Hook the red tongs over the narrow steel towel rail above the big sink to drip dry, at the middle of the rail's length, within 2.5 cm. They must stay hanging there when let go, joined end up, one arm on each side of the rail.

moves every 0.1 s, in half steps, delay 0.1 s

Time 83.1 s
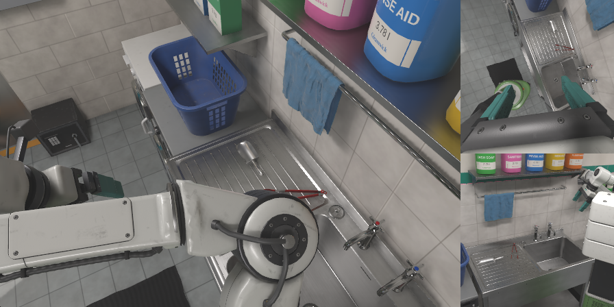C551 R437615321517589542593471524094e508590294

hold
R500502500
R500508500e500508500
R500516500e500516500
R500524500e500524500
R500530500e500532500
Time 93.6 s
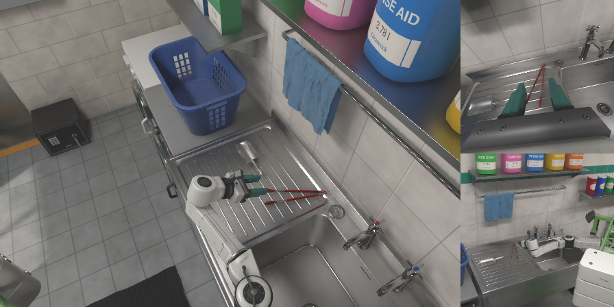C551 R518735405583544534538500407046e505722309

R500498500500500500500
Re512436499
Re514434497
R498500500
R500500500
Re516430496
Re516430496
Re514428499
Re514428499
Re514428499
Re514428499
Re514428499
Re514428499
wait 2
R500500500
R500508502
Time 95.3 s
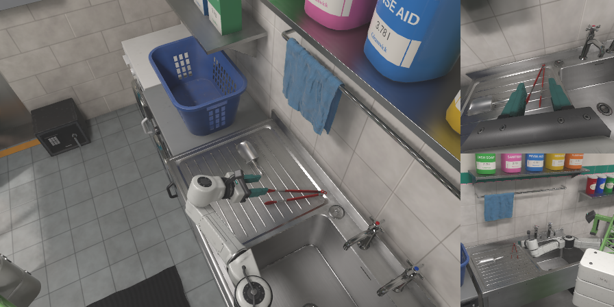C551 R518734405583544534538500407046e505723309

R500528510498498500500e494504501
R502552518496494501500e497504503
R507574523495492503500e497510503
R514592524495492505500e499512502
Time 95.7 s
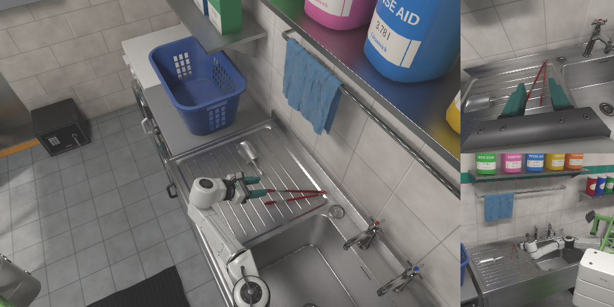C551 R518742407582545535540499408046e504723309

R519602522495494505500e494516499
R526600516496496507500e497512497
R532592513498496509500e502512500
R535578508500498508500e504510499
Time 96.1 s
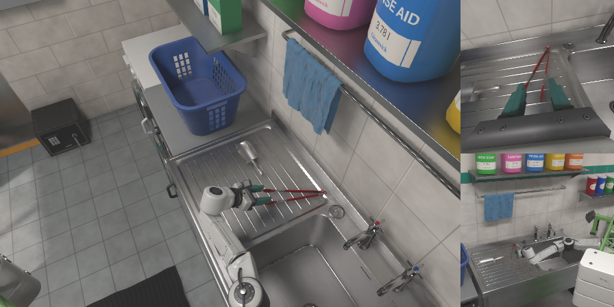C551 R523764412579550537544497410046e503726309

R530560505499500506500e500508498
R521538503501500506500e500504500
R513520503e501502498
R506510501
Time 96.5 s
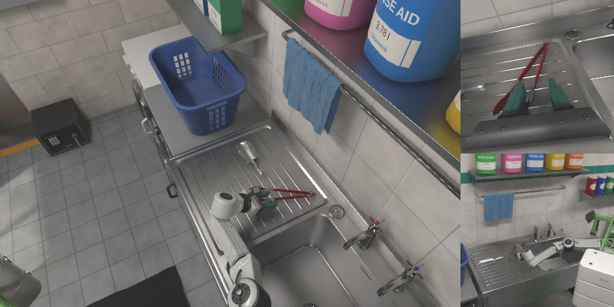C551 R529775413576553537544500410046e503728309

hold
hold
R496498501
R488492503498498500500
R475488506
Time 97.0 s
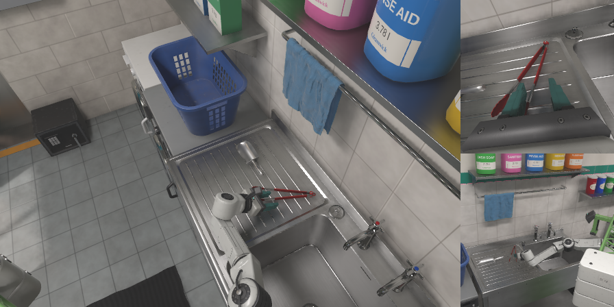C551 R529775413576553538544501410046e503728309

R467490510500496500500
R464500512500494500500
R468510512500494500500
R473520508
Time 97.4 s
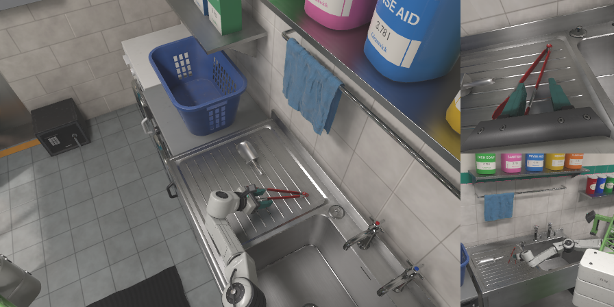C551 R523774415575553540547500412046e498728309

R482524504500498498500
R490520502
R495514503500498500500
R498512500
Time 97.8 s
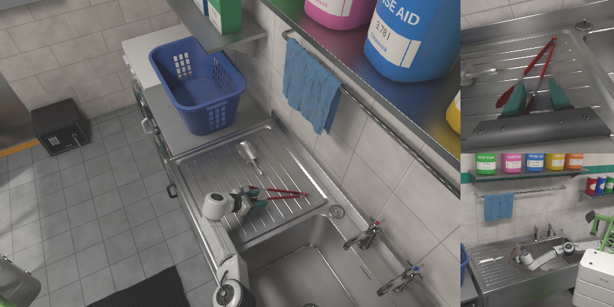C551 R519778416574553541548500412046e492733310

hold
hold
R500494498
R498484499
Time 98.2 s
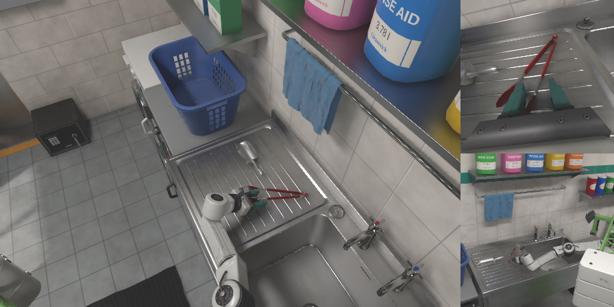C551 R519779417574553542549500413046e492733309

R494478499
R488484501500498500500
R474494504500496500500
R466502504500496500500
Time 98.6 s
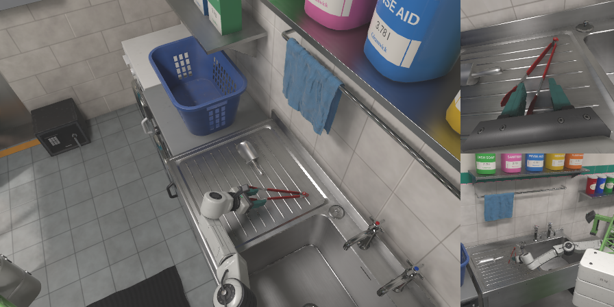C551 R517776417574553542550500413046e493731310

R468512503500496500500
R478518503
R488518503
R496514501
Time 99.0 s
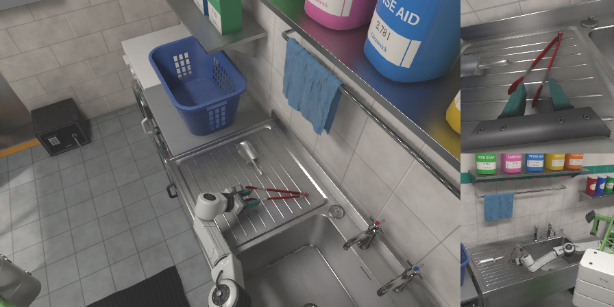C551 R511778418572553544552500414046e488733310

hold
hold
R500500500
hold
hold
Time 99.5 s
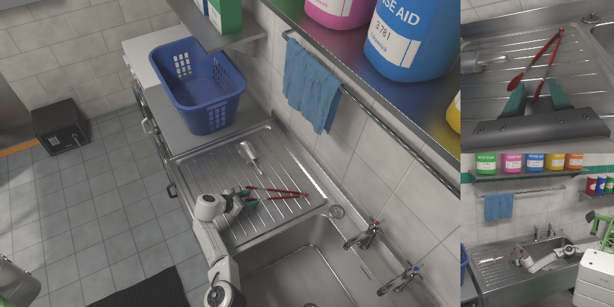C551 R511780418572553544552500414046e486735309

hold
R500500500500500500460
R500500500500500500460
R498500500500500500460
R500500498500500500460
R500498498500500500464
hold
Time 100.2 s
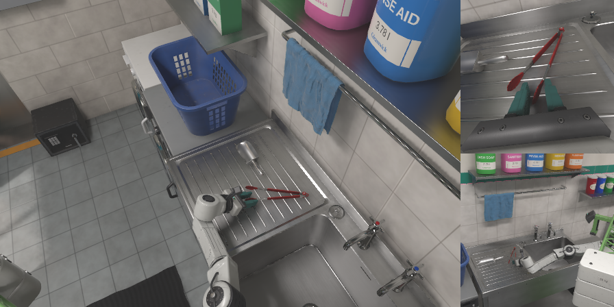C551 R510780418573553544552500414028e486735309

hold
R500500500
hold
hold
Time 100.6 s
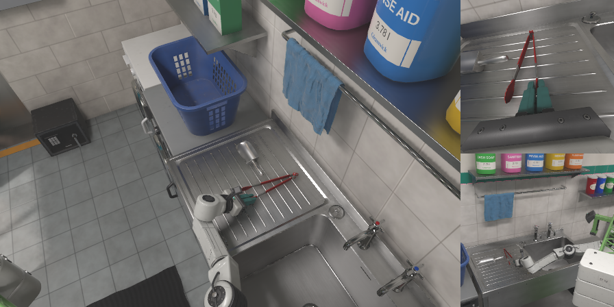C551 R510780418572553544552500414008e487735309

R500500500
hold
hold
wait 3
Re499506496
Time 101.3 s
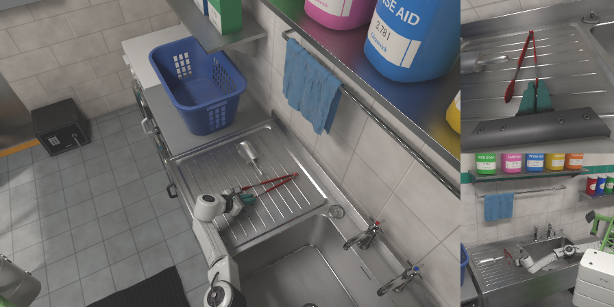C551 R510780418573553544552500414008e486735309

hold
R501494494500498500500e531498501
R499484486500496500500
R500474473500494500500
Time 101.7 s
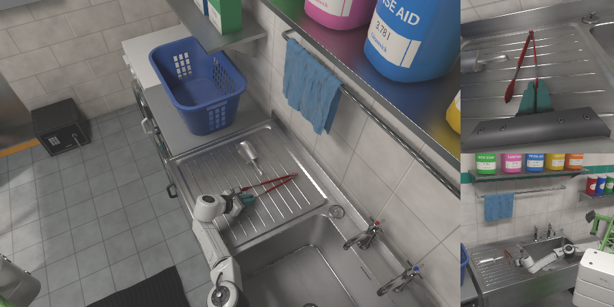C551 R510779417572553544552500415008e488735309

R497470462500490500500e608478487
R498478445500486500500e616492477
R498484431502484500500
R497490423501480498500
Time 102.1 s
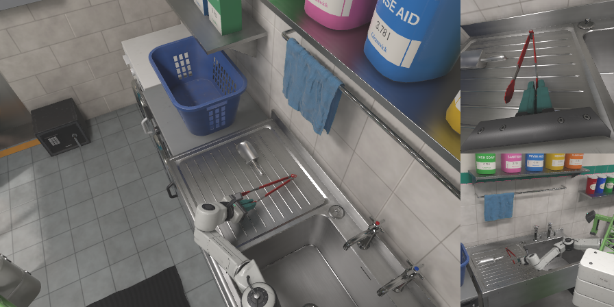C551 R510774407568554550560500420008e511731306

R496492419500480498500
R495498415500478500500
R495500415500478500500e584512448
R495502415500476500500e578514445
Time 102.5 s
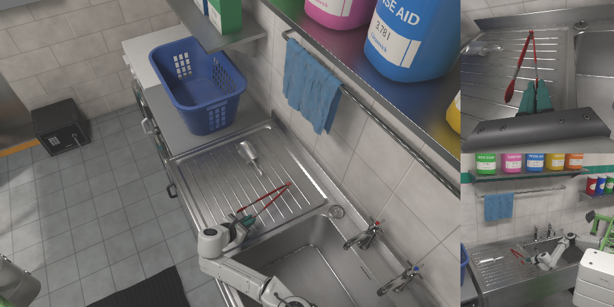C551 R508773390559553561572500430008e533731297

R493502415500476500500
R495504415500476498500
R493506417500474498500
R494508419498474500500e554514440
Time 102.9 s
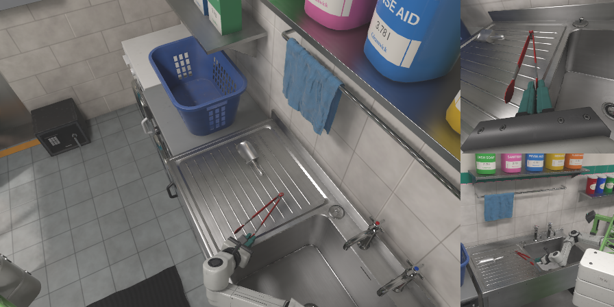C551 R507774372547553571583500445008e548733285

R493510424498476500500
R493512436500480500500
R495516450500486500500
R496520466500490500500
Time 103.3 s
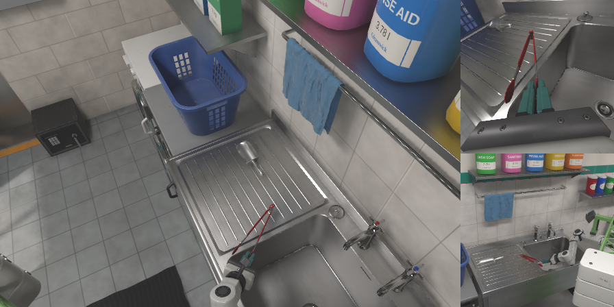C551 R506776357535553577591500459008e559735273

R499520478
R499518488500496500500
R498512492
R501508496
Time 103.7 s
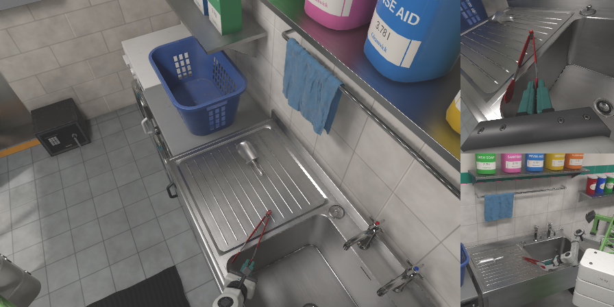C551 R505779352531553579593500463008e561737269

R501504498500500498500
hold
hold
R500502500500500500538
hold
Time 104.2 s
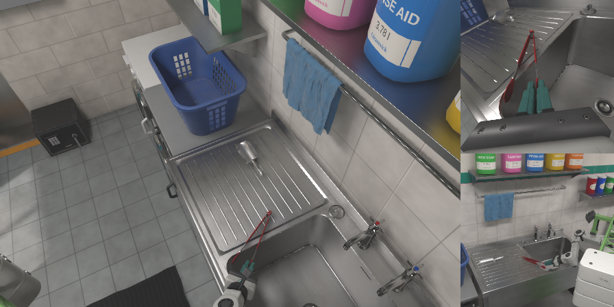C551 R505780352531553579593500463008e562737268

hold
R500500500498500499500
hold
hold
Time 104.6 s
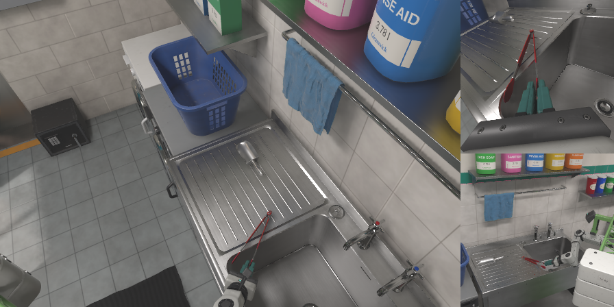C551 R505780352531553579593501463014e562738268

hold
hold
hold
hold
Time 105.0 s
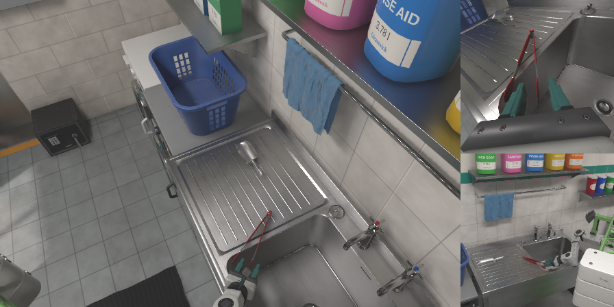C551 R505780352531553579593500463046e562737268

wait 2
R500484500
R500464498
R500440498
R498424499e504476501
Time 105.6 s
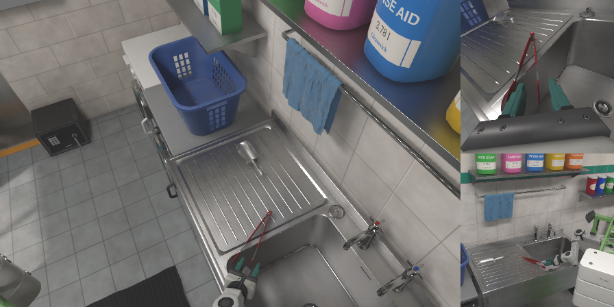C551 R505777352531553579593500463046e562735268

R498414499e502490500
R499416496e500484502
R499432496e500490502
R500454498e499496502
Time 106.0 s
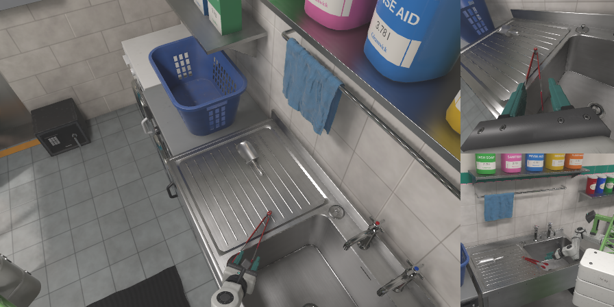C551 R505759351531553579593500463046e563731268

R500476498e499496502
hold
hold
hold
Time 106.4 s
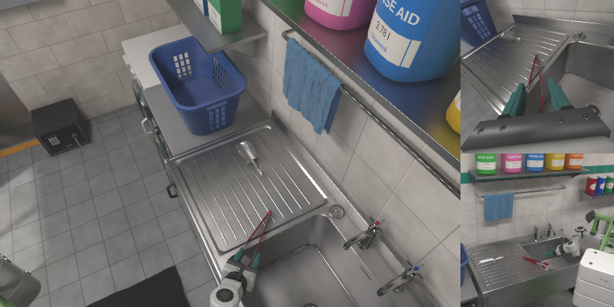C551 R505753351531553579593500463046e563730269

hold
R500500502
R499500504
R500500508502498501500
R501500514503496503500
R505500519503494505500e509494488
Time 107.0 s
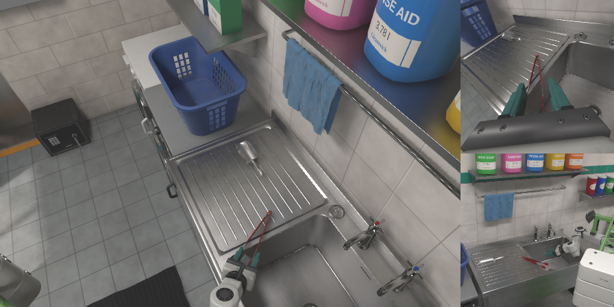C551 R505753352531553579593501464046e563730269

R504498526505490505500
R505498530507488504500
R508496533508488506500e512498481
R508494535508486506500e512492481
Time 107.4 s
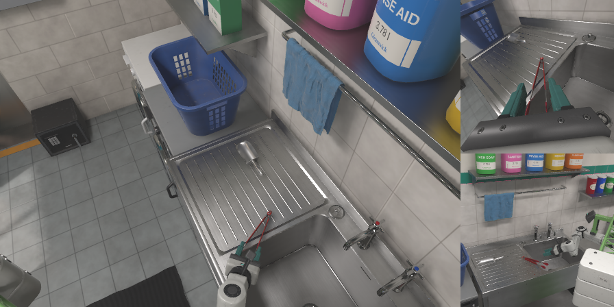C551 R506753357524551583595505470046e565730266

R513492538510484506500e516494474
R515492540512480506500e518496469
R517490537512478506500e517498467
R520486534513478505500e515498468
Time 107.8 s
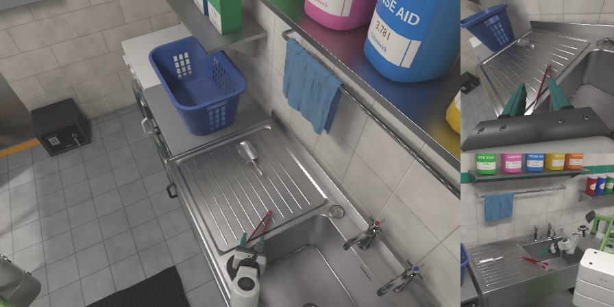C551 R508752365511546588598511482046e568729261

R524486531513478503500e517498465
R527486527513476503500e517494465
R530486522515474501500e518494461
R532486515514472499500e516496461
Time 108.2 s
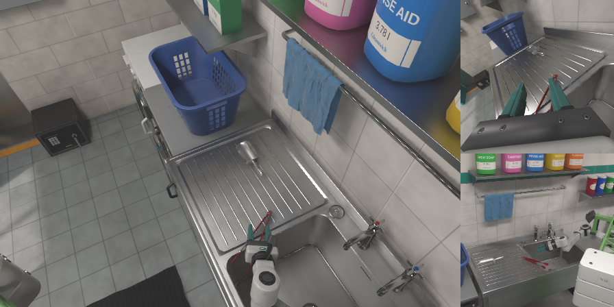C551 R513749372495538593599515499046e571728254

R532486507512472497500e515494460
R532490497510472498500e514490462
R528494487508470498500e512486464
R519502477500470502500
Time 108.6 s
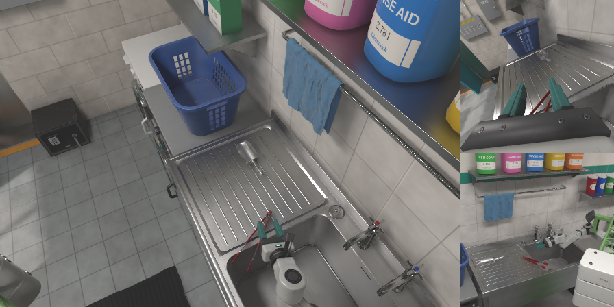C551 R520747374477529593597512520046e574726245

R511506467493470506500
R503508460488470509500
R502506454482472512500
R498502449479474515500
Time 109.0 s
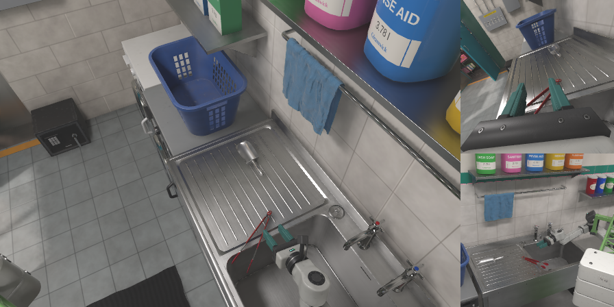C551 R524748368456531584590517540046e577718239

R502498448479478515500
R503492452481480515500
R503484458485482514500
R500482463488484511500
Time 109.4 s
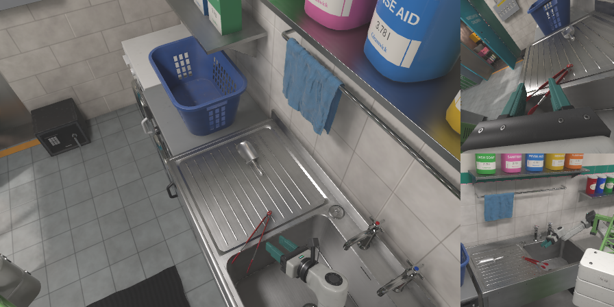C551 R524747357439537571579533551046e576704235

R501480469490486510500
R500480475492488508500e492464500
R499482480493492506500e492468500
R496486484495494505500e494480501
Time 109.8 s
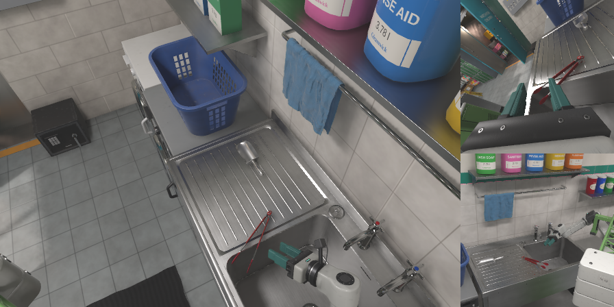C551 R524743350430537561571543556046e575696234

R500492490
R499496496500498500500
R500498498500498500500
R498500500
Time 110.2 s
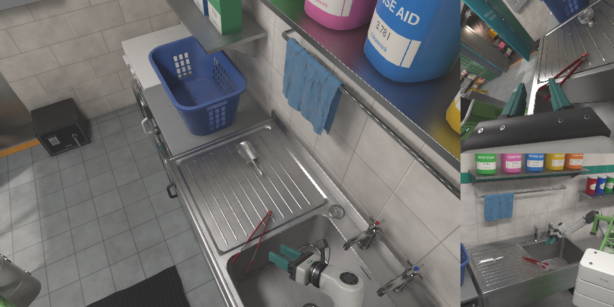C551 R524741348427536558568546557046e574693233

hold
hold
Re503512497
Re510534491
